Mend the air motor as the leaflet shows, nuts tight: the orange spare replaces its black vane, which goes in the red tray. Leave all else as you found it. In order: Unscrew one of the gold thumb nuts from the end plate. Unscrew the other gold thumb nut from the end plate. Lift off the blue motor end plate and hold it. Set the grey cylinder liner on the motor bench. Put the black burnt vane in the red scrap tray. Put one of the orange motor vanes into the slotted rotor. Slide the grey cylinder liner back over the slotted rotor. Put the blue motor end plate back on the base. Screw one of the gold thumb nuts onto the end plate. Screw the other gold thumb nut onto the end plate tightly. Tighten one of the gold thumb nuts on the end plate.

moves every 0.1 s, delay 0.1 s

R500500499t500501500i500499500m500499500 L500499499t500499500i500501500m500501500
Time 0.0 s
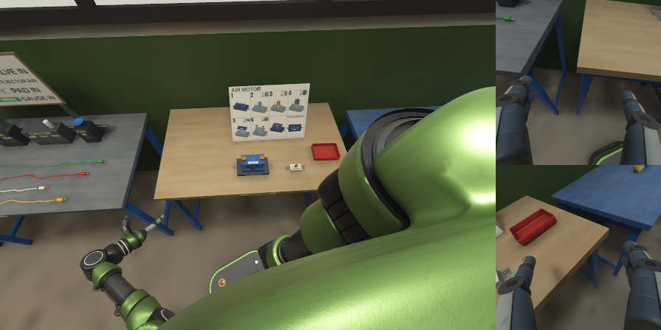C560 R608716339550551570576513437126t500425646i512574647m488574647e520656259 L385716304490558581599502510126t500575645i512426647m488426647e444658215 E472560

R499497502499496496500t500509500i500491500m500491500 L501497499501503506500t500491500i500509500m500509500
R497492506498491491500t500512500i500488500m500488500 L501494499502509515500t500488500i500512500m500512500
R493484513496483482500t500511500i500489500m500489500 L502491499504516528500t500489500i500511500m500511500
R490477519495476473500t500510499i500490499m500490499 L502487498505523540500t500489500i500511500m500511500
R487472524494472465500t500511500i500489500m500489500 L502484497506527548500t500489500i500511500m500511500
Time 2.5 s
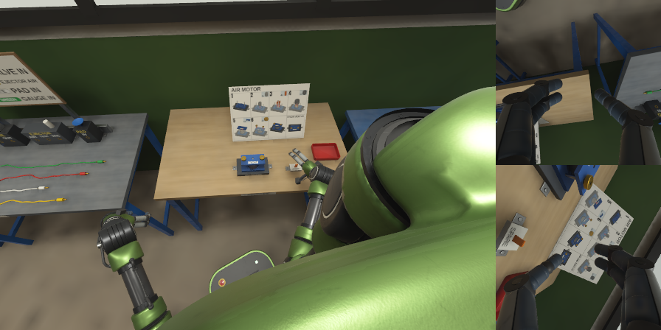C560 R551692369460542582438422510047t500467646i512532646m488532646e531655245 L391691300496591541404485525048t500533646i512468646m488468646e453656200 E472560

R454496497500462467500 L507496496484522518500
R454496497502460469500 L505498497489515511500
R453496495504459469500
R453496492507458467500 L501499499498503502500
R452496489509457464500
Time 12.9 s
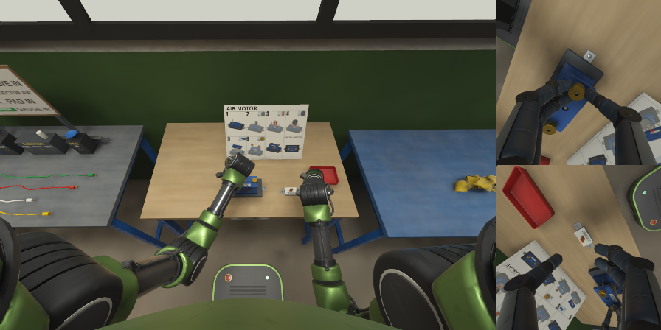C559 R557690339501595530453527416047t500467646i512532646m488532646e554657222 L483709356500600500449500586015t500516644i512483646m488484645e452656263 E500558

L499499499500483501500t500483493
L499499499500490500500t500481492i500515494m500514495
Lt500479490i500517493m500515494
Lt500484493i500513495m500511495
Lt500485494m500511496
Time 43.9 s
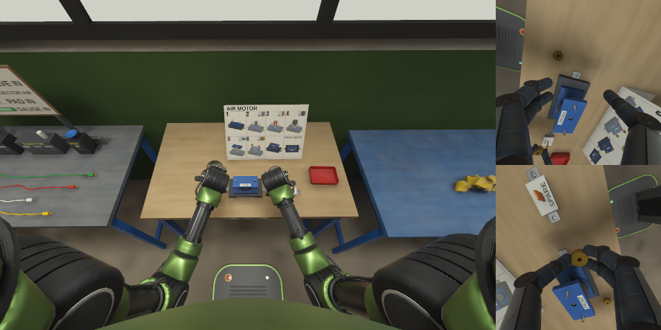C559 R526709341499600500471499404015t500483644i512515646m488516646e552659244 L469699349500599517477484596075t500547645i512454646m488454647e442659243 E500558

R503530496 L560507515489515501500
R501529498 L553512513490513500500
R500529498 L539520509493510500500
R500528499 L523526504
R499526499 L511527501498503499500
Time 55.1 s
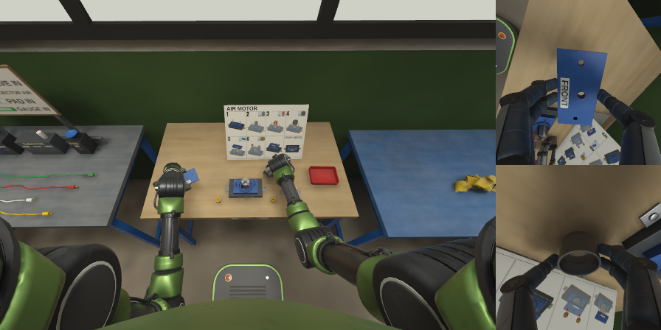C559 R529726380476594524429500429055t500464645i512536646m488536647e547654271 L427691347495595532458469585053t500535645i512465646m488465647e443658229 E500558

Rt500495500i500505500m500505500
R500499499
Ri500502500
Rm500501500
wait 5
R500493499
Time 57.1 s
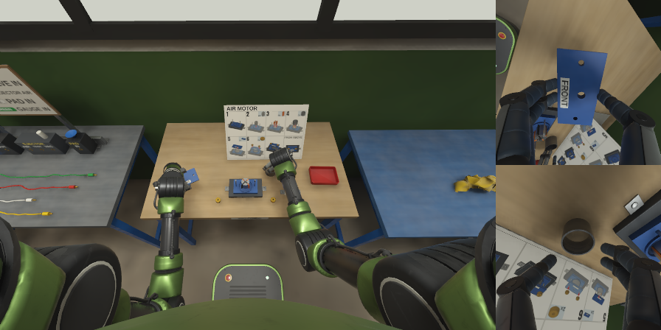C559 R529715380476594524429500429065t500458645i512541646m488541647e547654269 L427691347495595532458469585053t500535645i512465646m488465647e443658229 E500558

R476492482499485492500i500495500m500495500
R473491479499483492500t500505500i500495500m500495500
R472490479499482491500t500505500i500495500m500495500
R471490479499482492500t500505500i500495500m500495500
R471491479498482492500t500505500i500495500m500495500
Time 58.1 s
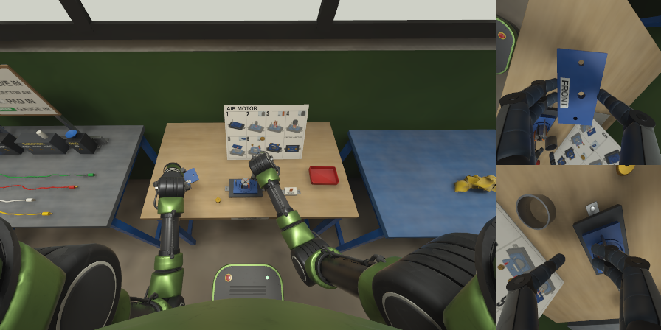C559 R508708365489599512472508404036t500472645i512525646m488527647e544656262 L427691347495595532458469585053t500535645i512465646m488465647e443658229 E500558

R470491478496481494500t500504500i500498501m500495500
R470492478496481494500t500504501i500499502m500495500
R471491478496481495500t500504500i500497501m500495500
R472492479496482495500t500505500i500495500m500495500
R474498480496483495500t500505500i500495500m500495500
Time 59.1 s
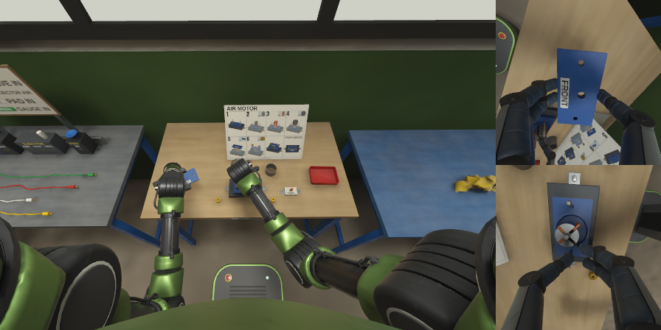C559 R488709351501600500516500401009t500486645i512511647m488512647e540656262 L427691347495595532458469585053t500535645i512465646m488465647e444658229 E500558

Rt500505498i500495498m500496498
Rt500502500i500499500m500499500
Rt500505499i500496499m500496499
Rt500509496i500494497m500493497
Rt500499501i500502501m500500501
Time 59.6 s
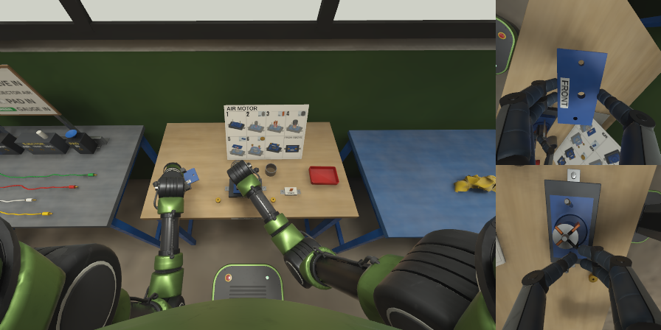C559 R488710351500600500516500401000t500493644i512506645m488507645e540656262 L427691347495595532458469585053t500535645i512465646m488465647e443658229 E500558

hold
Ri500504502m500504502
hold
hold
R500504499
R500508498
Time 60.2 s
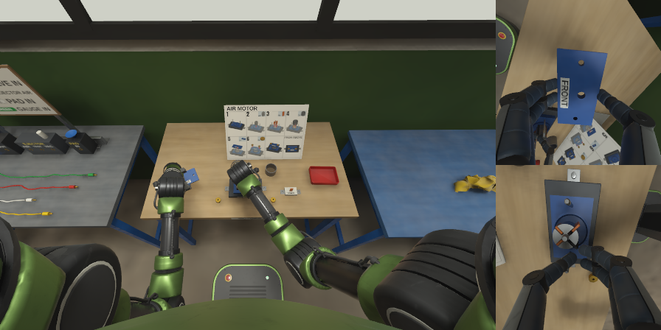C559 R488710351500600500516500401003t500489646i512509647m488509647e540656262 L427691347495595532458469585053t500535645i512465646m488465647e443658229 E500558

R500511498
R500510499
R502508500
R503505502500500501500
hold
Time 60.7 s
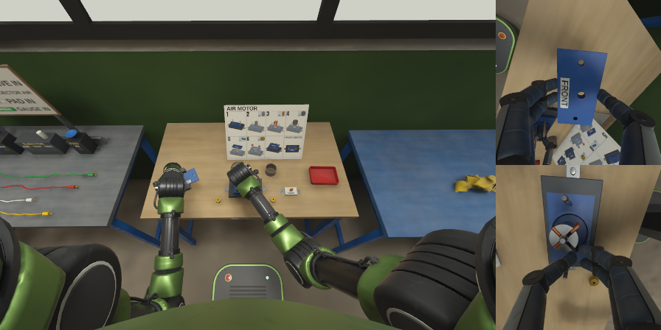C559 R488714351500600500516500401003t500489646i512509647m488510647e539656262 L427691347495595532458469585053t500535645i512465646m488465647e443658229 E500558

hold
hold
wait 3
R502500499
hold
hold
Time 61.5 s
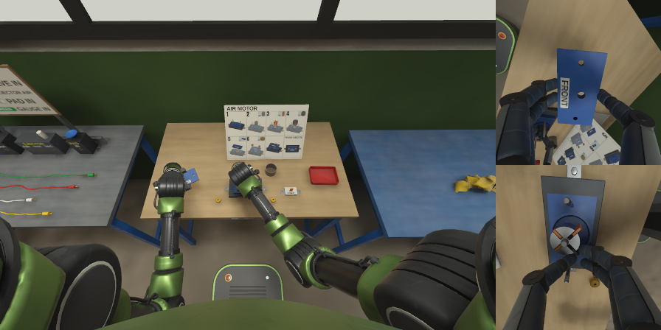C559 R489715352500600500516500401003t500489646i512509647m488510647e540656262 L427691347495595532458469585053t500535645i512465646m488465647e444658229 E500558

Rt500500499
Rt500502499i500499499m500499499
Rt500505498i500497498m500496498
Rt500506498i500496498m500496498
hold
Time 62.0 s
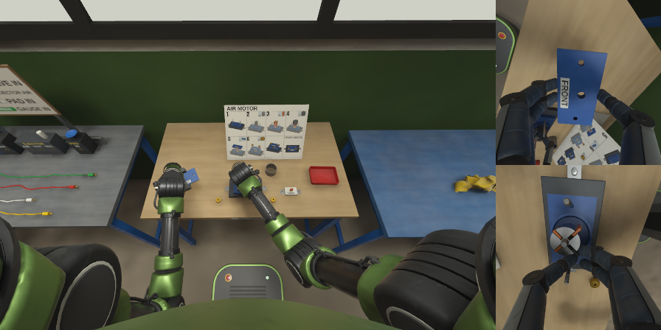C559 R489715352500600500516500401000t500491645i512508646m488508646e540656262 L427691347495595532458469585053t500535645i512465646m488465647e444658229 E500558

R501497498t500501500i500498500m500499500
R500493498m500501501
R500488498m500501501
R500483498
R500480498m500499500
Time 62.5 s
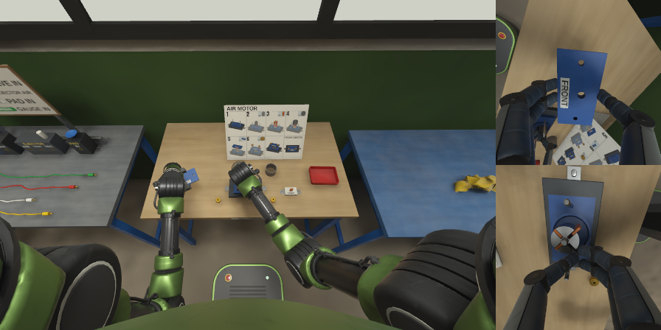C559 R489713351500600500516500401000t500492645i512507646m488507646e540656262 L427691347495595532458469585053t500535645i512465646m488465647e443658229 E500558

R500478499
R500478499
R500478499
R501482499i500498499
R501488499
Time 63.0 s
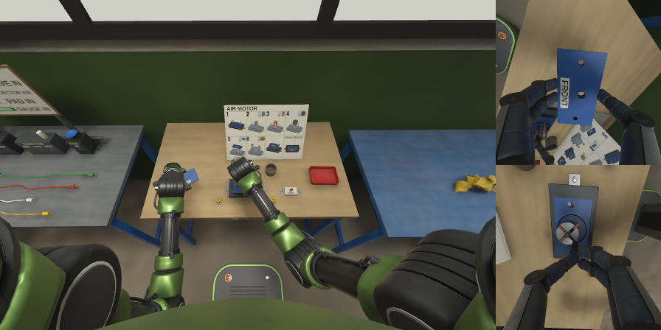C559 R489704351499600500516500401000t500492645i512507646m488506646e540656262 L427691347495595532458469585053t500535645i512465646m488465647e444658229 E500558

hold
hold
hold
hold
R508488500501502499500
R518479502502505499500
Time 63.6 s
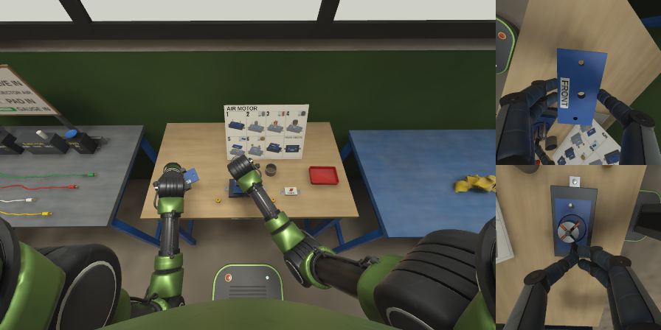C559 R489702351500600500516500401000t500492645i512507646m488506646e540656262 L427691347495595532458469585053t500535645i512465646m488465647e443658229 E500558

R537481505504510499500
R554492508505515499500
R566502510506519499500
R571507511507521499500
R572508511507521499500
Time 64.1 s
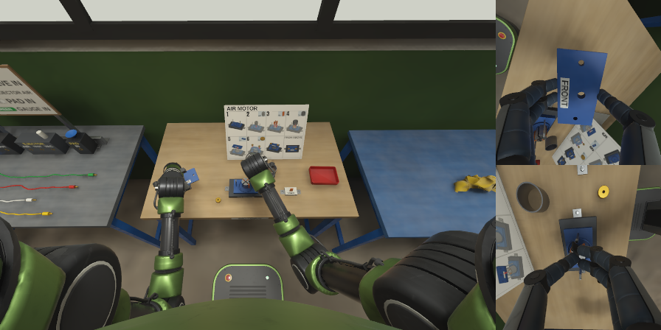C559 R507698355501600506498506400000t500492645i512507646m488506646e544657259 L427691347496595532458469585053t500535645i512465646m488465647e443658229 E500558

R571508511508521499500
R571508511508521499500t500502499i500497499
R571508511508521499500t500503499m500499500
R571508511508521500500
R571508511508521501500i500496499
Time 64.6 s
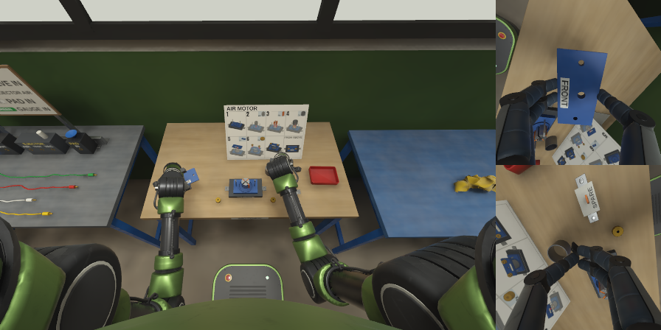C559 R536702360505599515469516406000t500493644i512507646m488505646e550658252 L427691347495595532458469585053t500535645i512465646m488465647e443658229 E500558

R571508511509520501500m500499499 Lt500480495i500518496m500518495
R571508511509520501500t500503499
R571508511509520501500m500499499
R571508511509521502500i500496498m500499500
R571508511509520503500
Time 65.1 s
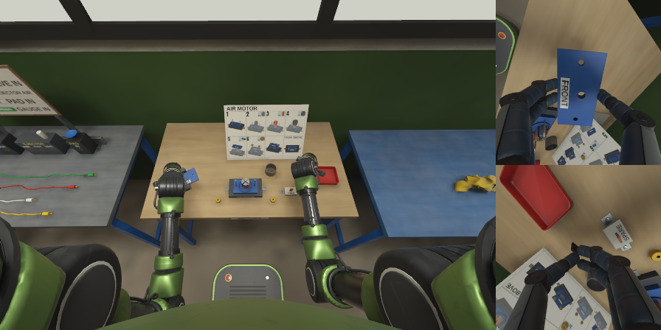C559 R565705365508597525443525421000t500493645i512507646m488505645e552658251 L427691347495595532458469585053t500535645i512465646m488465646e443658229 E500558

R570509511509520503500
R567512511509519503500
R560517510508517502500
R543525507506512502500
R526531504504507501500
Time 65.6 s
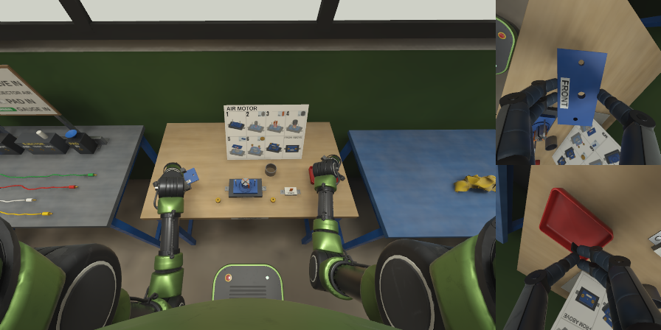C559 R592711370511594533424529443000t500493645i512507646m488504645e555658256 L427691347495595532458469585053t500535645i512465646m488465646e443658229 E500558

R511533501
R503530500
R500520499t500501500i500497499m500501500
R500510499
hold
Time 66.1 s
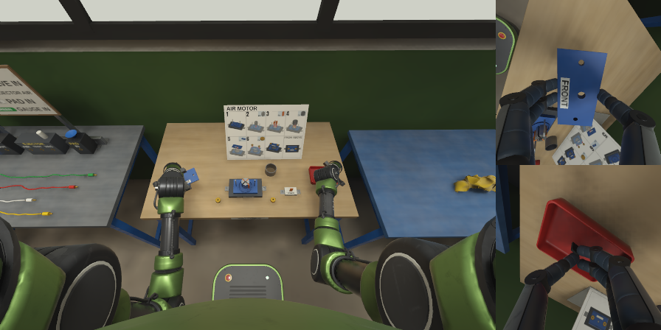C559 R597722371512593535421530447000t500493645i512507646m488505645e557657259 L427691347495595532458469585053t500535645i512465646m488465646e443658229 E500558

hold
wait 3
R499499499
R499499499500501500500
hold
hold
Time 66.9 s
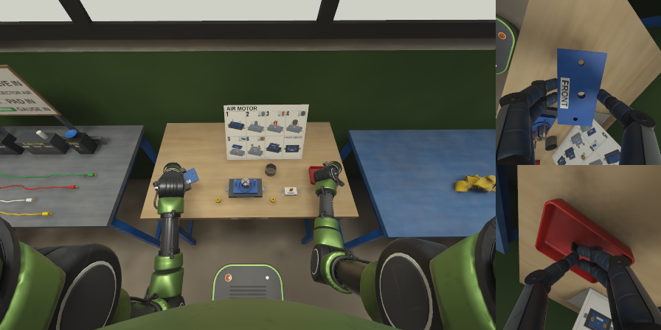C559 R597723371512593535421530447000t500493645i512507646m488505645e557657259 L427691347495595532458469585053t500535645i512465646m488465646e443658229 E500558

hold
Ri500498499
Rt500501500i500499500
Rt500499500i500501500m500501500
Rt500498500i500502500m500503500
Rt500496500i500503500m500504500
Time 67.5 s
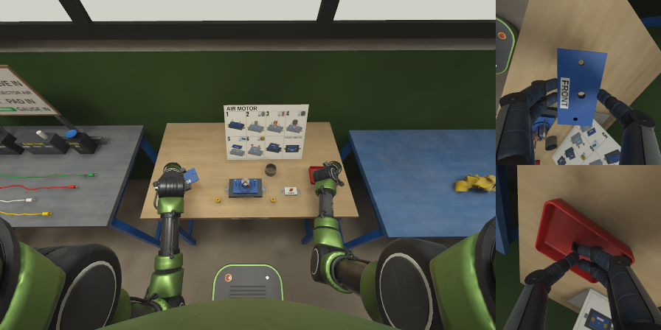C559 R597723371512593535421530447000t500492645i512508646m488506645e557657259 L427691347495595532458469585053t500535645i512465646m488465646e443658229 E500558

Rt500495500i500505500m500505500
Rt500489500i500511500m500511501
Rt500490500m500510501
Rm500508501
hold
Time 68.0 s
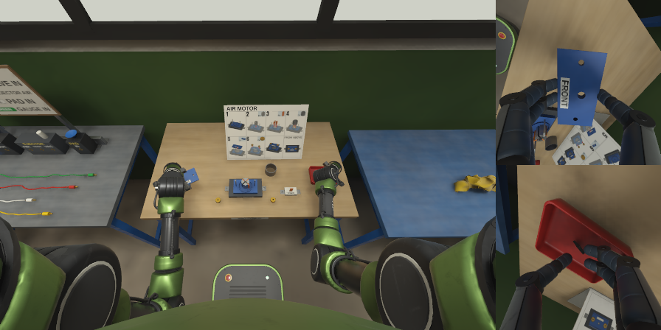C559 R597723371512593535421530447019t500481645i512518646m488517646e557657259 L427691347495595532458469585053t500535645i512465646m488465646e443658229 E500558

Rm500502500
hold
R498498499m500501500
R492489496498499500500
R482480492495498501500
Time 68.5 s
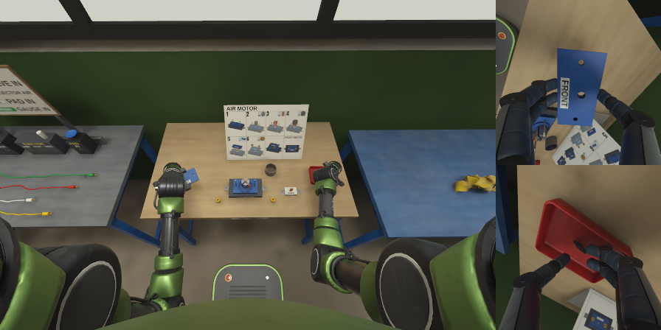C559 R596723371512593535421530447023t500479645i512520646m488520646e557657259 L427691347495595532458469585053t500535645i512465646m488465646e443658229 E500558

R467479486490496501500
R452484481486495502500
R442490477483493503500
R438493475482493504500
R437494475482493504500
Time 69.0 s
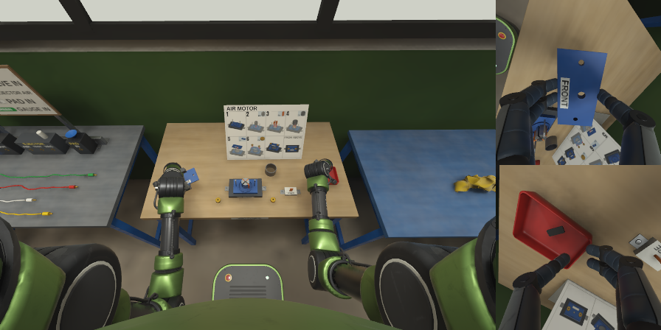C559 R580716364508598520424520438024t500479645i512520646m488520646e554658256 L427691347495595532458469585053t500535645i512465646m488465646e443658229 E500558

R438494475482493505500
R440494476482493505500
R444495478483493505500
R457502483487495504500
R472509489492497503500
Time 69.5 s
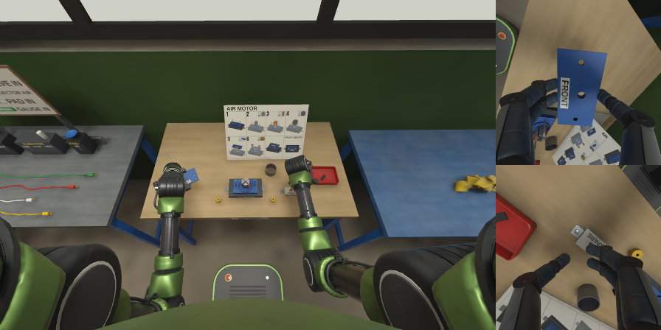C559 R556714354502600497430499429024t500479645i512520646m488520646e551658257 L427691347495595532458469585053t500535645i512465646m488465646e443658229 E500558

R486511493
R495507497498499501500
hold
hold
hold
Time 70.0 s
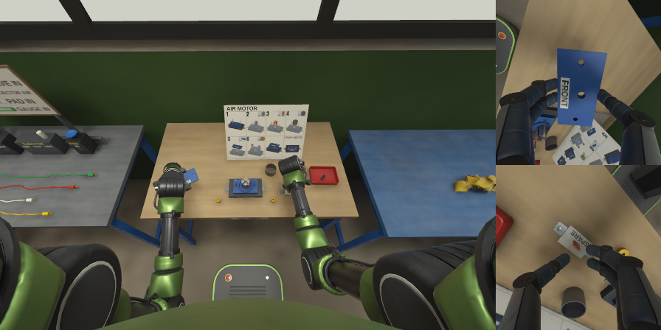C559 R550717352500600491431494427024t500479645i512520646m488520646e550657258 L427691347495595532458469585053t500535645i512465646m488465646e443658229 E500558

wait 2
R499505499t500504500i500496500m500496500
R498510498
R498514498t500504500i500496500m500496500
R499514498t500504500i500495500m500495500
R500510498t500504500
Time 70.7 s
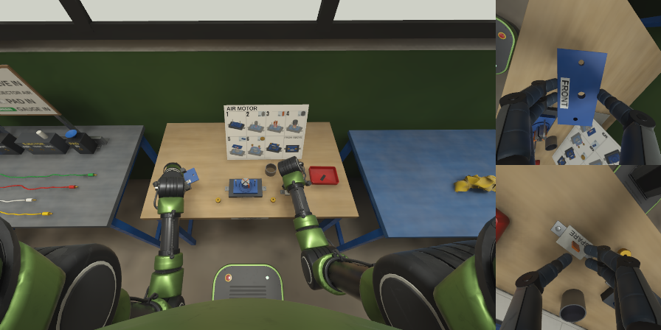C559 R550720352500600491431494428017t500483645i512516646m488516646e550657259 L427691347495595532458469585053t500535645i512465646m488465646e443658229 E500558

Rt500504500i500495500m500495500
Rt500504500i500495500m500495500
R500500499t500504500i500495500m500495500
Rt500504500i500495500m500495500
R500499499t500505500i500495500m500495500
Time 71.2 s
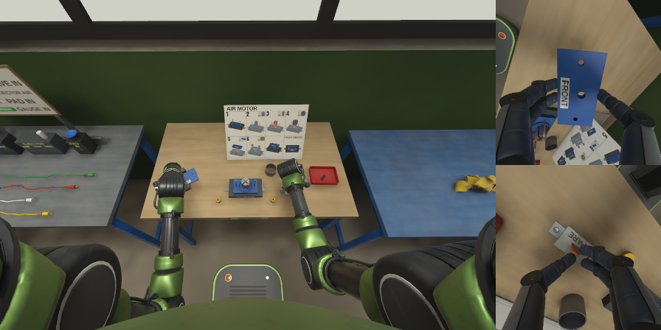C559 R550723352500600491431494427004t500489645i512510647m488510647e550657259 L427691347495595532458469585053t500535645i512465646m488465646e443658229 E500558

R500492499t500505500i500496500m500496500
R500485499501499500500t500501499i500499499m500499499
R496477499504497501500t500503498i500496498m500498499
R490473498507495501500m500498498
R483470497512492502500t500504498i500495498m500497499
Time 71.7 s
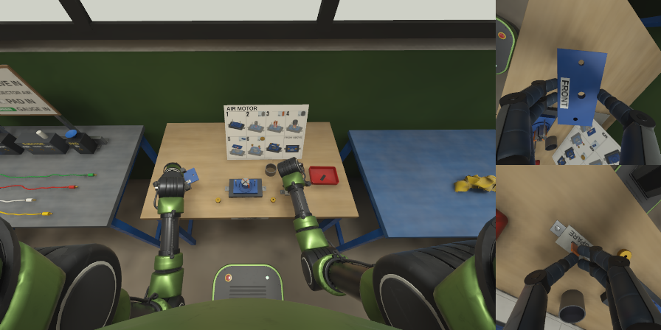C559 R550719352500600492432494427000t500492645i512507647m488505646e550657257 L427691347495595532458469585053t500535645i512465646m488465646e443658229 E500558

R478469496516490502500
R475468496518488502500
R472468497519488501500
R466468497517486500500
R459470498514484498500
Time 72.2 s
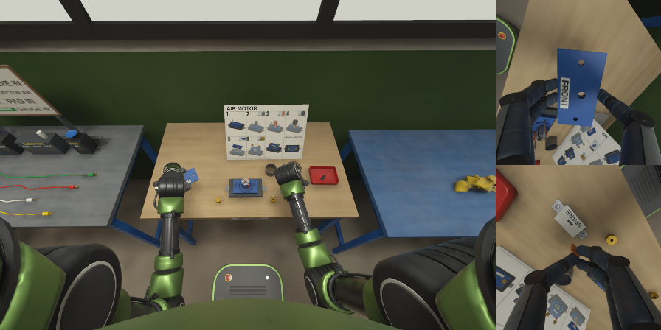C559 R541707352498599513443509418000t500493644i512506646m488503645e552659246 L427691347495595532458469585053t500535645i512465646m488465646e443658229 E500558

R450477499506482495500t500503499
R443484499499481492500
R439489500494481490500
R438492500491481490500
R438493500489482490500
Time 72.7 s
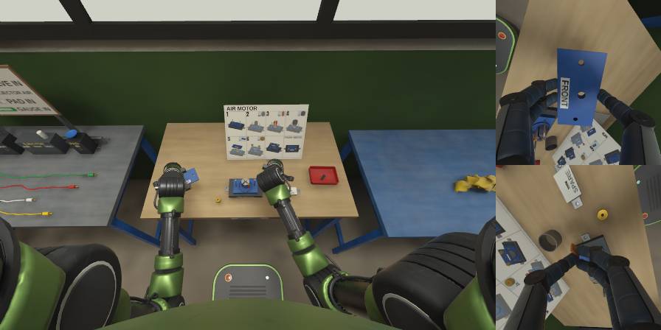C559 R521698352501598521466520408000t500493645i512506646m488503645e551659247 L427691347495595532458469585053t500535645i512465646m488465646e443658229 E500558

R438494500488482491500
R439494499488482491500
R442497499488483492500
R455506499491486494500
R470517499494491497500
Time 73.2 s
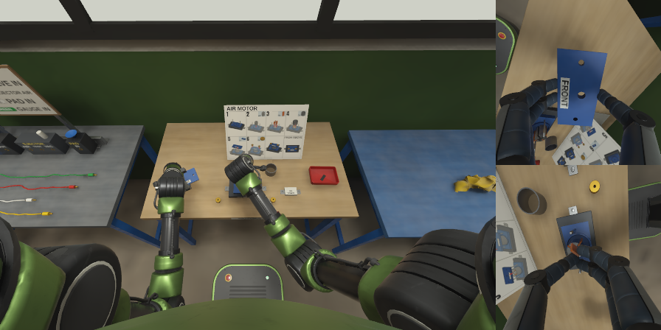C559 R496696352511599507492508401000t500493645i512506646m488503645e539656261 L427691347495595532458469585053t500535645i512465646m488465646e443658229 E500558

R486524499497495499500
R495523499
R500516499
hold
R501503499
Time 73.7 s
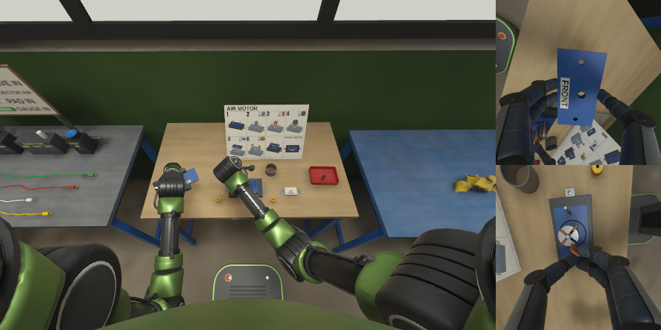C559 R488704352514599502501502400000t500493645i512506646m488503645e534654265 L427691347495595532458469585053t500535645i512465646m488465646e444658229 E500558

Ri500495498
hold
hold
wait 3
R502499498
hold
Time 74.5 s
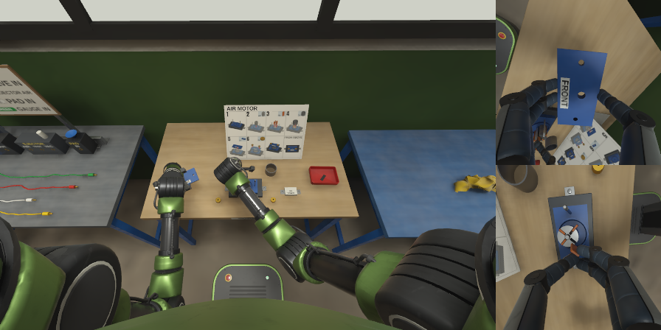C559 R488704352514599502501502400000t500493645i512506646m488503645e534654265 L427691347495595532458469585053t500535645i512465646m488465646e443658229 E500558

hold
hold
hold
R501499499498501498500
R502500498496501496500
R502501498
